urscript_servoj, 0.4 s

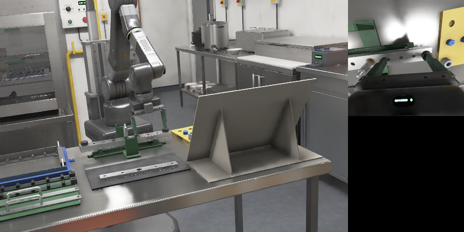R joints -2 31 101 7 47 8, 474 -33 68, 2 9 -100, 19 98 9, 110. Torso joints 470. Base. Camera 1858 -686 524, -85 47 -26, 50 86 -8
servoj([-0.0302, 0.5378, 1.7652, 0.1163, 0.8196, 0.1391])
rq_move(0)
set_torso([0.470])
set_base([0.000, 0.000, 0.0000])

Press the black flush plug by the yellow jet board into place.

servoj([-0.0313, 0.5759, 1.7779, 0.1190, 0.7697, 0.1347])
